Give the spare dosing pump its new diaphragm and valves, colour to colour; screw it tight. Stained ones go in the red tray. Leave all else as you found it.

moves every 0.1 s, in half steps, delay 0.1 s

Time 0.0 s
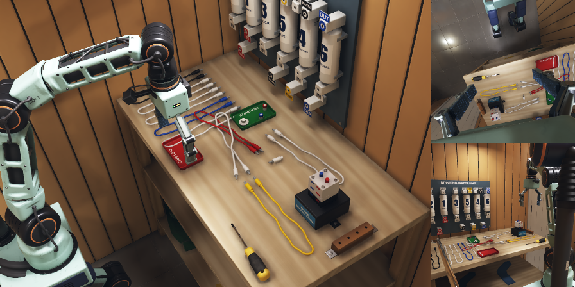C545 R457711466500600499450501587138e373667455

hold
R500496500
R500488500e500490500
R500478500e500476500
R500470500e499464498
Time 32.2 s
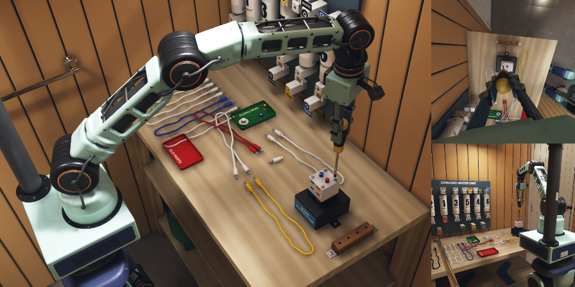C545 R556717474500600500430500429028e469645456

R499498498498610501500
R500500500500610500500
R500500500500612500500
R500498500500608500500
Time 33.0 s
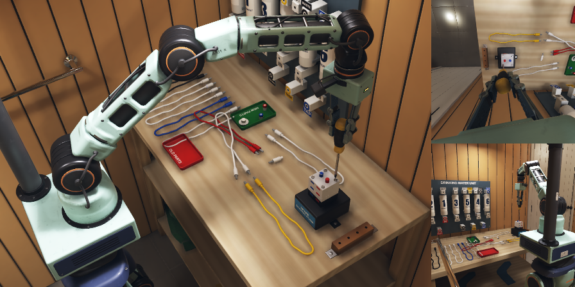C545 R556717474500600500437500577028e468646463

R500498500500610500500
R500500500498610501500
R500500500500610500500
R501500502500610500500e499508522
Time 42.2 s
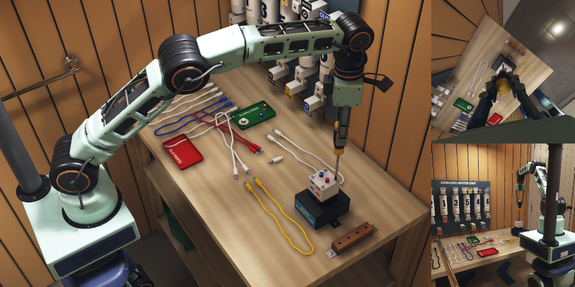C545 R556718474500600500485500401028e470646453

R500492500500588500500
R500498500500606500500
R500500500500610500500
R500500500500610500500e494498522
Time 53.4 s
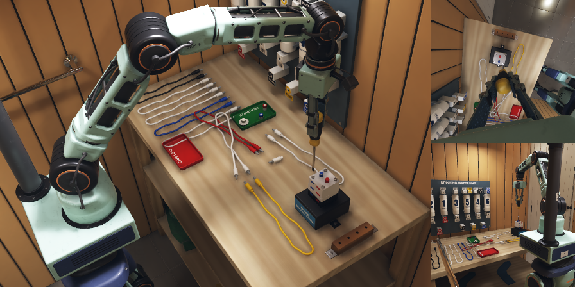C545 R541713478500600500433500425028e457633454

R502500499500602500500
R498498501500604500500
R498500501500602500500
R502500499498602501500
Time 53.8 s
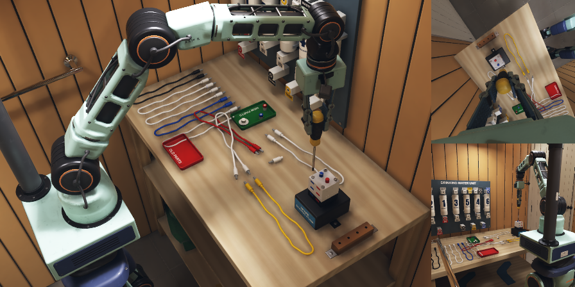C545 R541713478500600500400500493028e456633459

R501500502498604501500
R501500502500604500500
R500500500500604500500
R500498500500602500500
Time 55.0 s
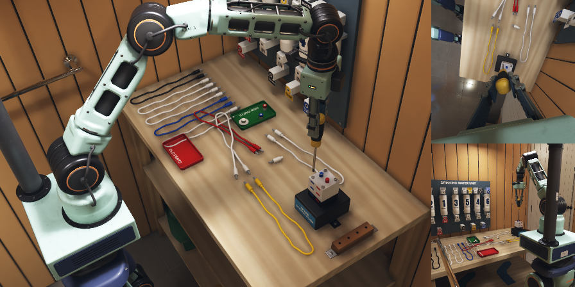C545 R541714478500600500558500582028e454635470

R500502500500604500500
R502504499498604501500
R502504499498604501500
R500502500500602500500
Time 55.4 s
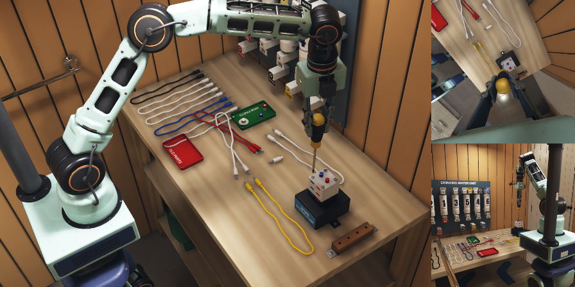C545 R542715478500600500600500507028e454637475

R497502499500604500500
R500504500500602500500
R500504500498594501500
R500502500498560501500
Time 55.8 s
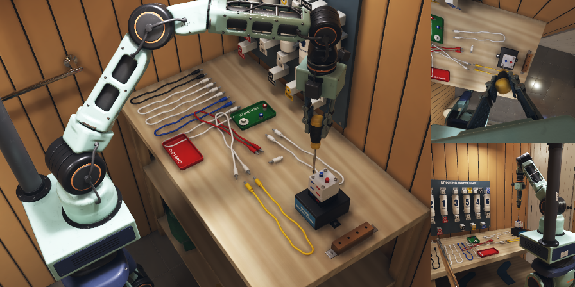C545 R542716478500600500577500436028e454639480

R500500500500522500500
hold
R500498500500500500500
hold
hold
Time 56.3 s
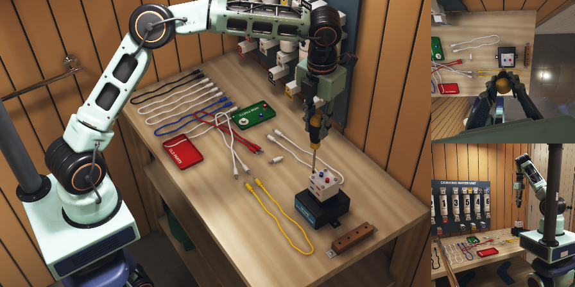C545 R542716478500600500570500429028e454639480

R500508500
R499516498
R500522500
R500520500502492499500
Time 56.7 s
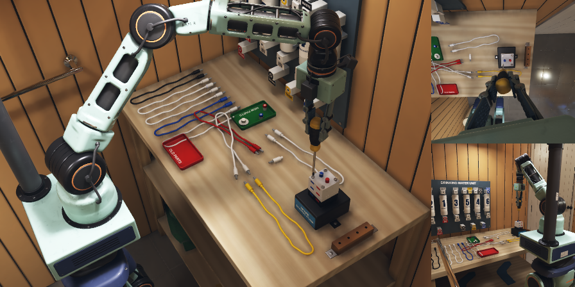C545 R542719477500600500570500429028e454640481

R500512500502454499500
R500512500500414500500
R501510502500394500500e502492484
R500510500500390500500e502494484
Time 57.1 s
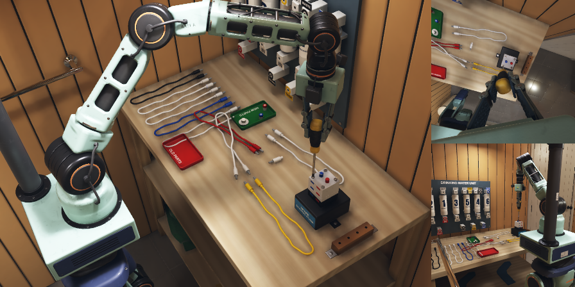C545 R541719478500600500594500465028e454639479

R500510500500388500500e502492479
R501510497500388500500
R501510497501390502500
R502508499501390502500
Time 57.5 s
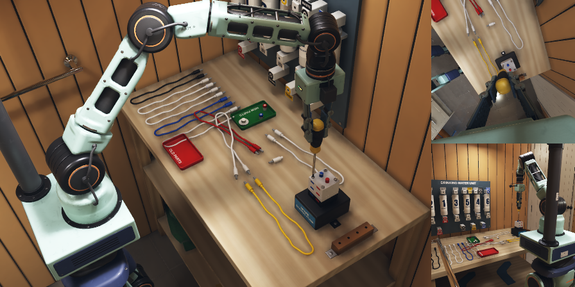C545 R541719478500600500584500555028e455636473

R500508500500390500500
R500508500500392500500
R501508497500390500500
R501508497500388500500
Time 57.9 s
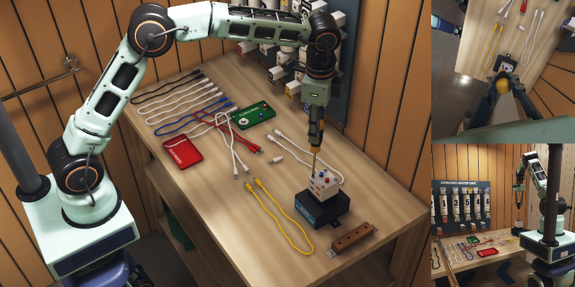C545 R541719478500600500517500598028e455635468

R501508497500388500500
R502508499500388500500
R502508499500390500500
R502508499500390500500
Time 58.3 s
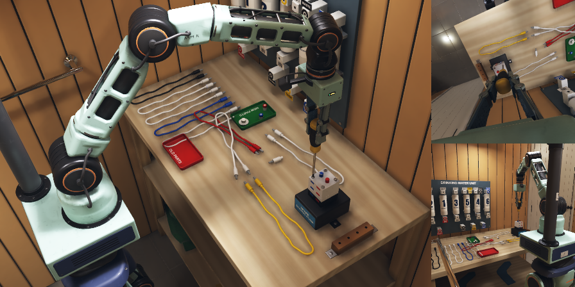C545 R541719478500600500447500585028e456634464

R501508497500390500500
R501508497500390500500
R502508499500392500500
R502508499500392500500
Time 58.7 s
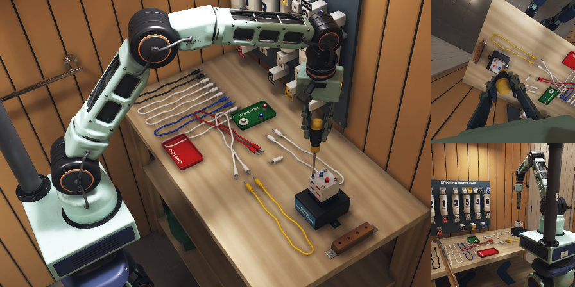C545 R541719478500600500400500508028e457634459

R502508499500390500500
R501508497500390500500
R501508497500390500500e502500486
R501508497500392500500
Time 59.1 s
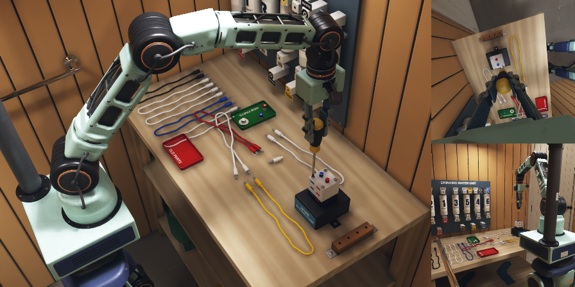C545 R541719478500600500427500432028e458634455

R502508499500392500500
R502508499500396500500
R501508497500436500500
hold
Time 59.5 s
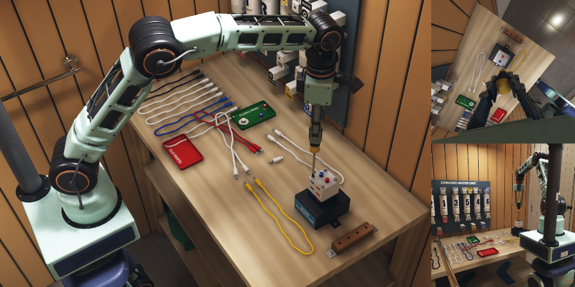C545 R541719478500600500483500401028e459634452

R499508498500496500500
hold
R502508499
hold
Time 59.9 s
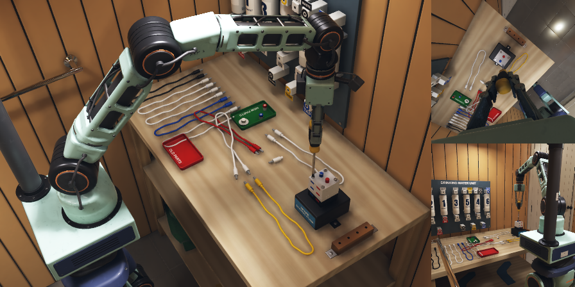C545 R541719477500600500488500401028e458634451

R502506499
R500496500
R499486498500508500500
R499484498500548500500
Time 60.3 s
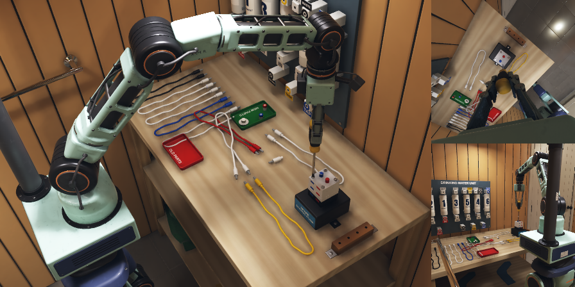C545 R541718477500600500485500401028e458634451

R500492500500588500500
R501498502500608500500
R501500502500610500500
R500500500500610500500
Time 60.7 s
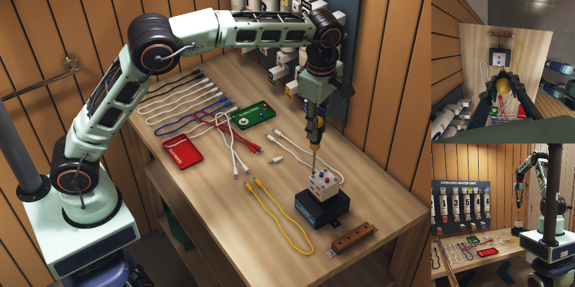C545 R541717478500600500423500437028e457633455

R500500500498610501500
R500500500498610501500
R500500500500612500500
R500500500500610500500
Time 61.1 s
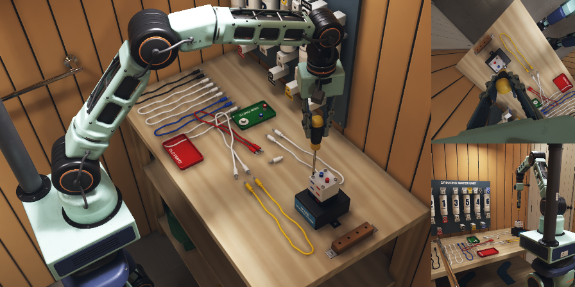C545 R542717478500600500401500515028e456633459

R500498500500610500500
R503500501500612500500
R502500499500610500500
R500500500500612500500
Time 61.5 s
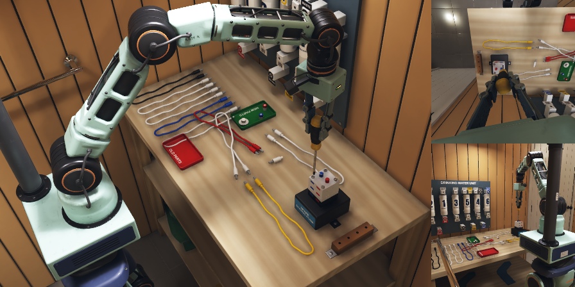C545 R542717478500600500437500577028e456634462

R500500500501608502500e496504526
R499500498501608502500
R500500500498610501500
R498500501498610501500
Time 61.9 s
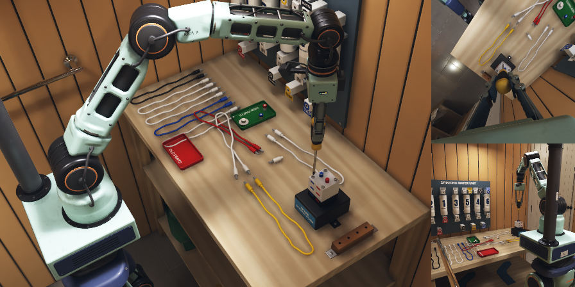C545 R542717477500600500515500599028e455634467

R500500500500610500500
R499500498500612500500
R499500498500610500500
R498500501500610500500
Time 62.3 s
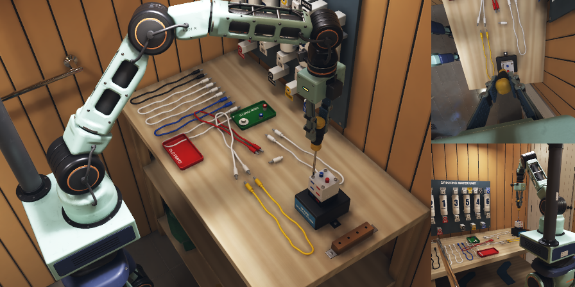C545 R542717477500600500583500555028e455635471

R500500500500602500500
R500500500498564501500
hold
R500500500500504500500
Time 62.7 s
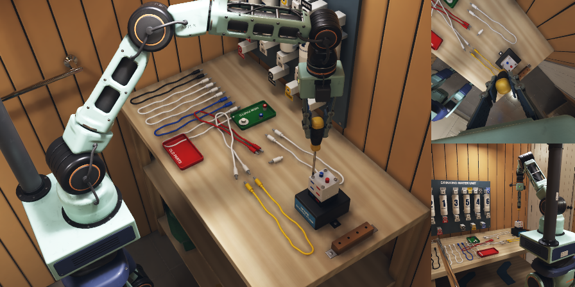C545 R542717477500600500600500499028e454637475

hold
hold
R500500500
R500504500
R500512500
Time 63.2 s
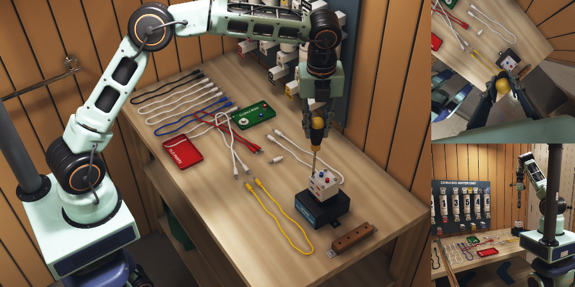C545 R541717477500600500600500498028e454637475

R500516500500492500500
R500510500500454500500
R500508500500412500500
R500508500500392500500
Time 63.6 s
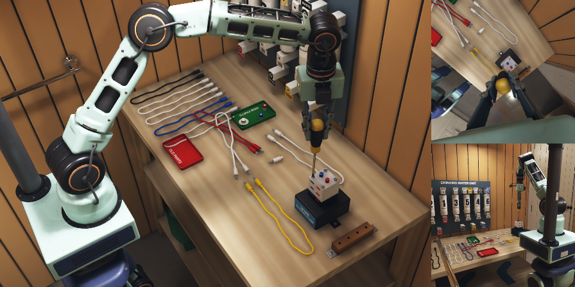C545 R541719477500600500598500522028e454636473

R500508500500390500500
R500508500500388500500
R500506500500388500500
R499506498500388500500
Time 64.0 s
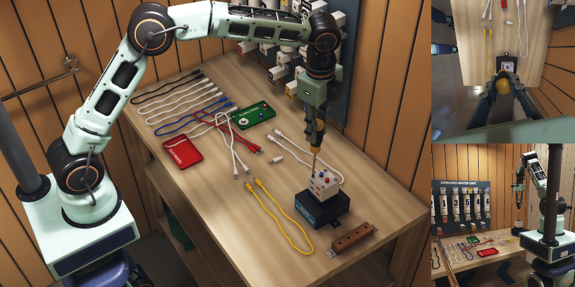C545 R541719478500600500551500586028e455635469

R499506498500386500500e504498483
R501506497501388502500
R502506499500388500500
R500506500500390500500
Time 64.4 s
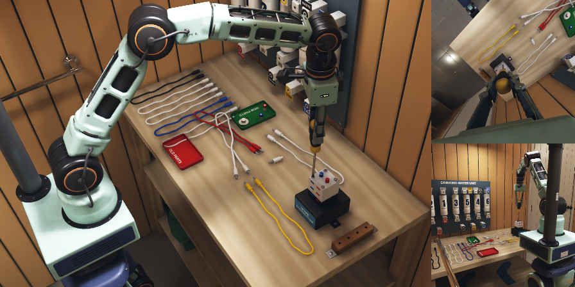C545 R541719477500600500469500595028e456634464

R500506500500388500500
R500506500500386500500
R500506500500388500500
R500506500500390500500
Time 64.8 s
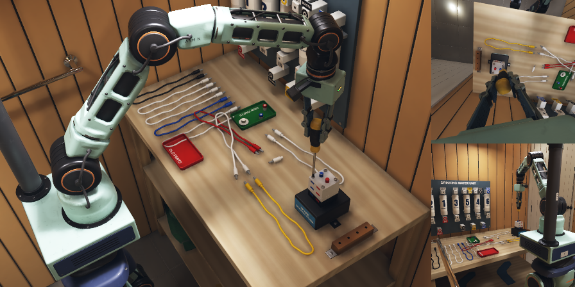C545 R541719477500600500409500541028e456634460

R500506500500388500500
R501506497500388500500
R501506497500386500500
R500506500500386500500
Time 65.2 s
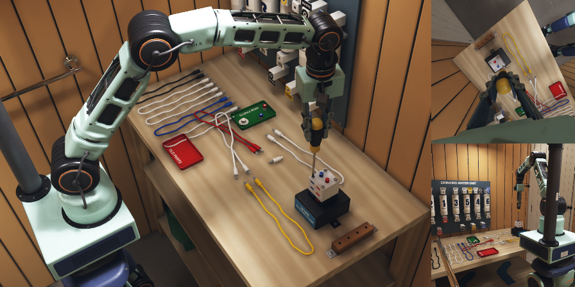C545 R541719478500600500405500470028e457633456

R500506500500390500500
R500506500500388500500
R501506497500398500500
R501506497500434500500
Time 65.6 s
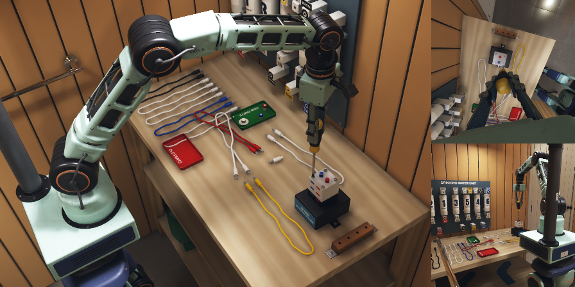C545 R541719478500600500468500405028e458634451

R499506498500476500500
R500506500
hold
R502504499
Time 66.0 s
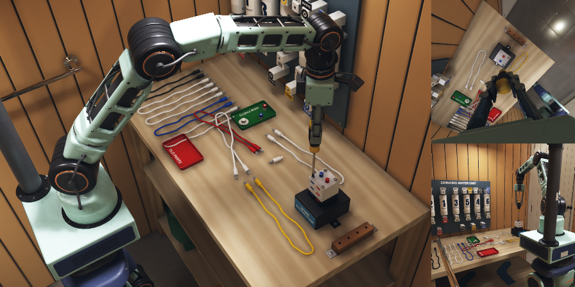C545 R541719477500600500487500401028e458634450

R500494500
R500486500500508500500
R500484500500546500500
R500492500500588500500
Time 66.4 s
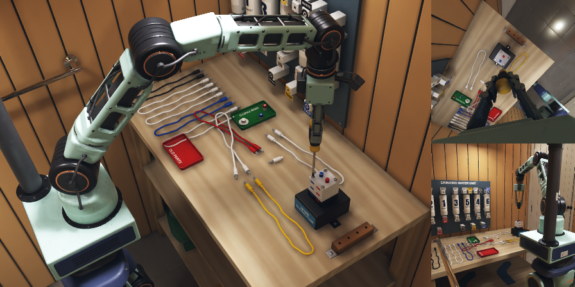C545 R541718477500600500485500401028e458634450

R501498502500606500500
R501500502498610501500
R500500500498608501500
R500500500500610500500
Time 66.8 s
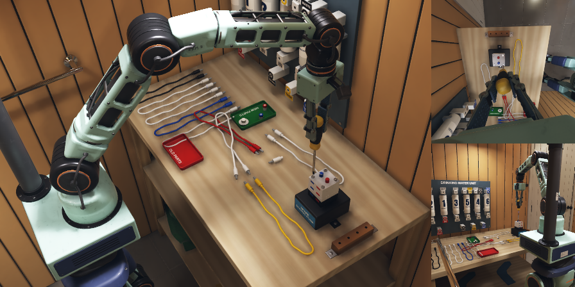C545 R541717478500600500416500445028e457633455

R500500500500610500500e494500527
R501500502500610500500
R501500502500612500500
R500500500500612500500
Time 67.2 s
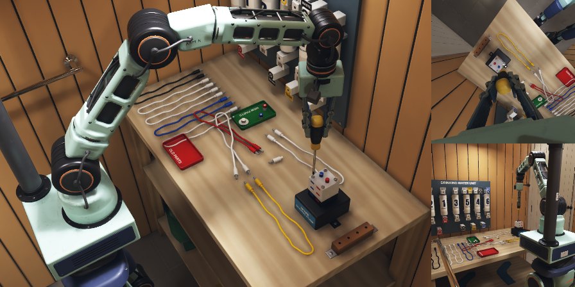C545 R542717478500600500401500515028e456633459

R500500500501610502500
R502500499501610502500
R502500499498612501500
R500500500498610501500
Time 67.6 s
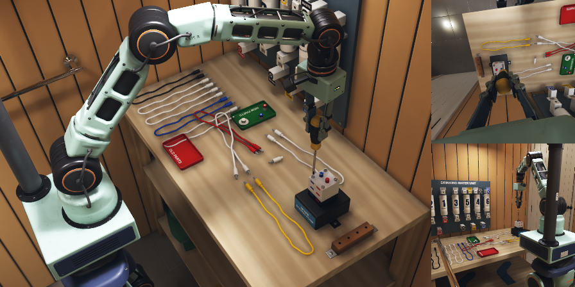C545 R542717478500600500454500589028e456634464

R498500501500610500500
R499500498500610500500
R499498498500612500500
R500500500500610500500
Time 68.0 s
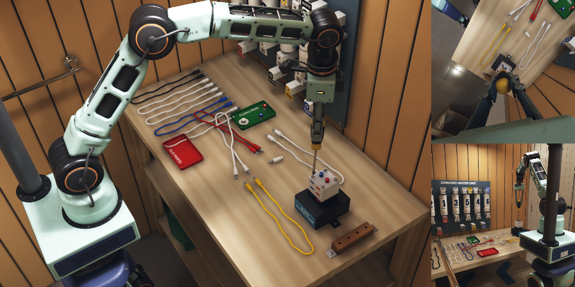C545 R542717477500600500525500597028e455635467

R499502498500610500500
R499502498501610502500
R498502501501612502500
R498504501498602501500e498510529
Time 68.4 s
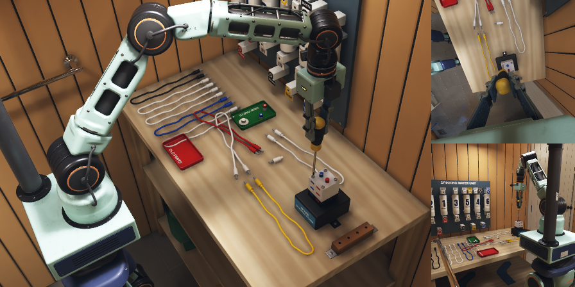C545 R542717477500600501589500546028e454636471

R500510500498562501500
R500514500500514500500
R499512498500458500500
R500508500500412500500
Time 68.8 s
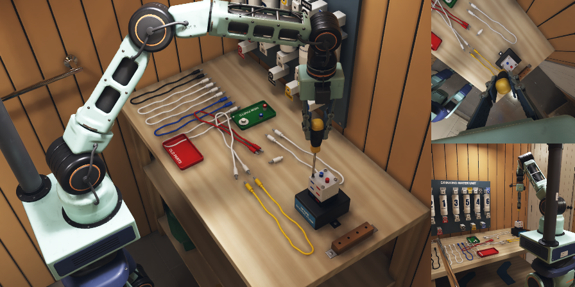C545 R541719477500600500600500505028e454637475

R500508500500390500500
R500508500500386500500
R500508500500386500500
R502508499500388500500
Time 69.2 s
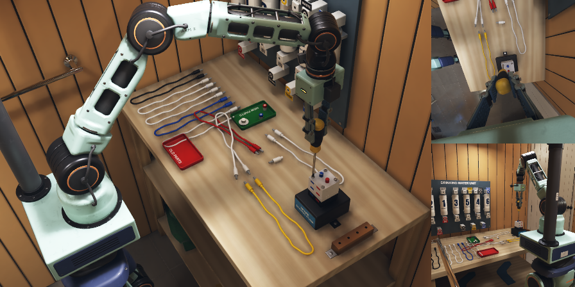C545 R541719477501600500574500567028e454635471

R501508497501390502500
R499506498500388500500
R499506498500386500500
R500506500500386500500
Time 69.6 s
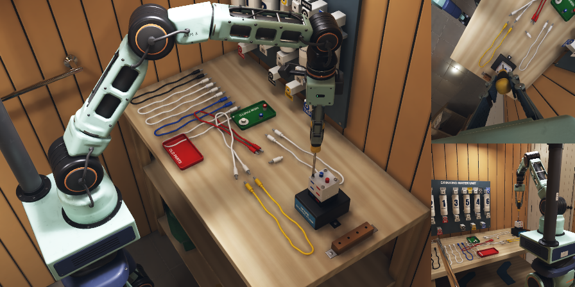C545 R541719477501600500490500599028e455634465

R502506499500388500500
R500506500500388500500
R500506500500386500500
R500506500500388500500
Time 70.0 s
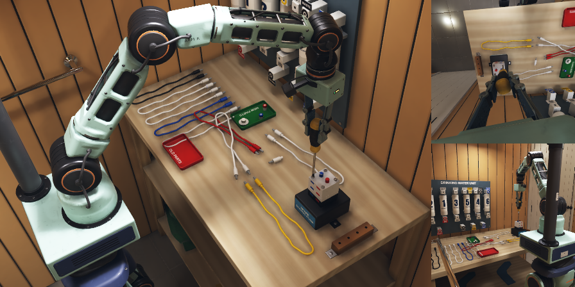C545 R541719477500600500419500559028e456633460

R501506497500386500500
R501506497500388500500
R502506499500388500500
R500506500500388500500
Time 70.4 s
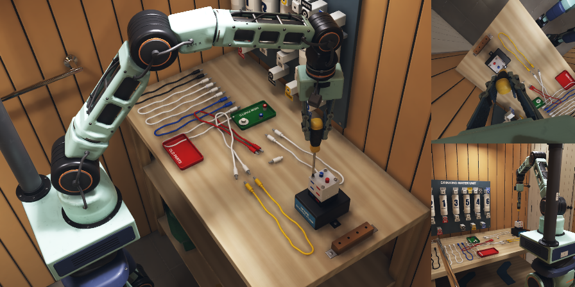C545 R541719477500600500402500479028e457634455

R500506500500388500500
R499506498500388500500
R501506497500388500500
R501506497500396500500e505502487
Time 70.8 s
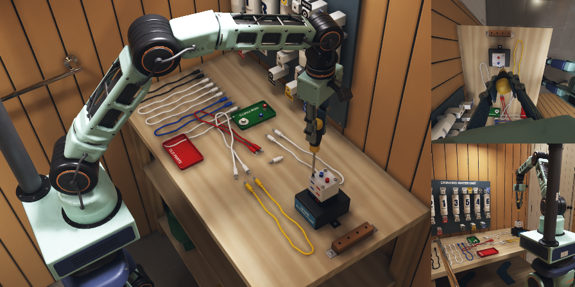C545 R541719477500600500450500413028e458634451

R502506499500434500500
R500506500
hold
hold
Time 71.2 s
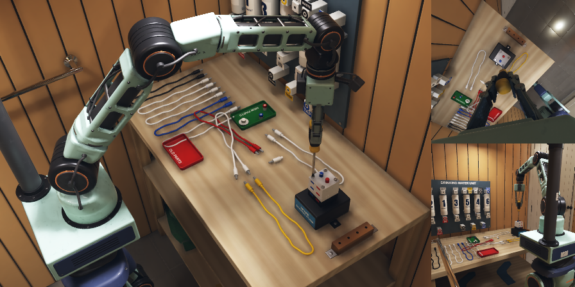C545 R541719477500600500487500401028e458634450

R500494500
R500486500500506500500
R500484500500544500500
R500492500500588500500
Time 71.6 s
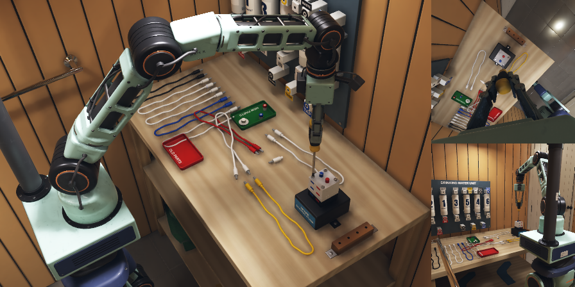C545 R541717477500600500481500402028e458633451

R501498502498608501500
R501500502498610501500
R501500502500610500500
R500500500500610500500
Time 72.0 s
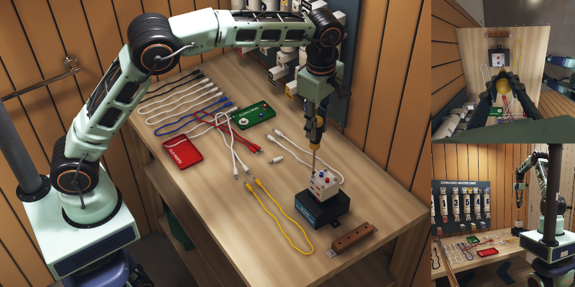C545 R541717478500600500422500437028e457633454

R502500499500610500500
R503500501500608500500
R501500502500610500500
R500500500501610502500
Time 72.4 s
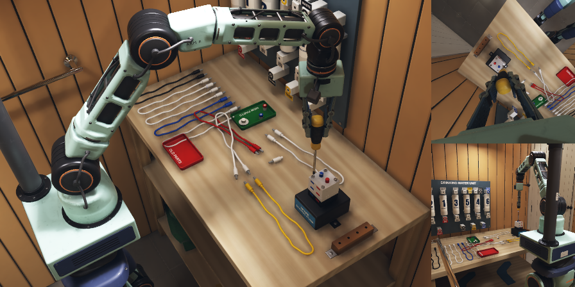C545 R542717478500600500403500525028e456633459

R499498498501610502500
R502500499498610501500
R500500500498610501500
R500500500500610500500
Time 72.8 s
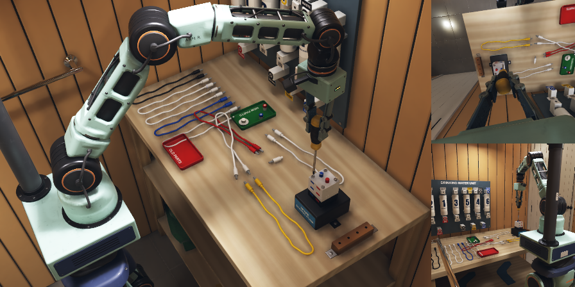C545 R542717478500600500454500589028e456634464

R499498498500610500500
R499498498500610500500
R500500500500610500500
R499502498500610500500e498506529
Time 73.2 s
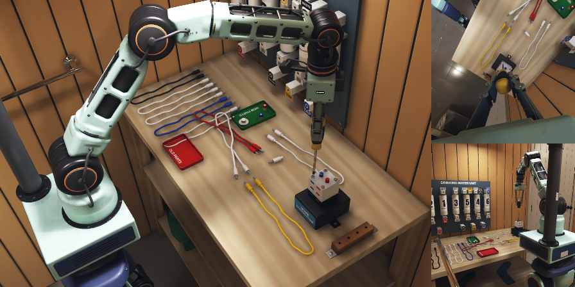C545 R542717477500600500536500593028e455634467

R499502498499610503500
R498502501499608503500
R500502500500610500500
R498504501500602500500
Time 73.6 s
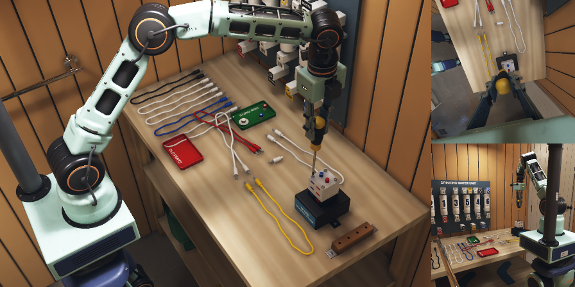C545 R542717477499600500593501537028e454636473

R498510501500564500500
R500516500500514500500
R500512500500458500500
R500508500500412500500
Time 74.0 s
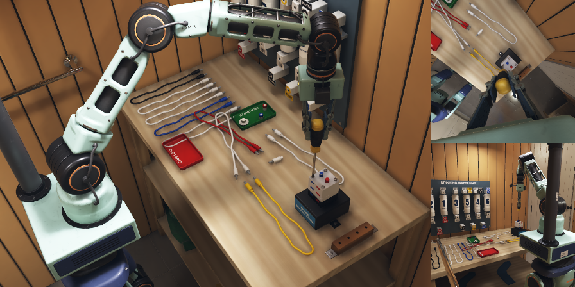C545 R541719477500600500600500505028e454636474

R500506500500392500500
R499506498500386500500
R499506498500386500500
R501506497500388500500
